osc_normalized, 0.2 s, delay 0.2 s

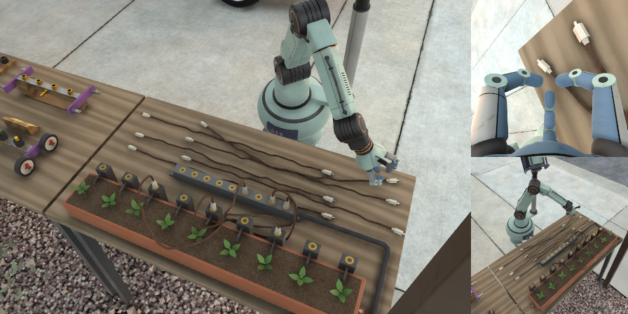R 287 435 895, -19 55 -82, 39 -72 -57, 23, tips 0 -19 133, 17 10 133, -17 10 133. Base. Camera 1166 354 1908, -57 -30 -77, -42 90 -3

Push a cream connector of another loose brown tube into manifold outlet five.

[-0.030, 0.069, -0.072, -0.031, 0.037, 0.024, 0.68, 0.000, 0.000, 0.000, 0.000, 0.000, 0.000, 0.000, 0.000, 0.000, 0.000, 0.000, 0.000]
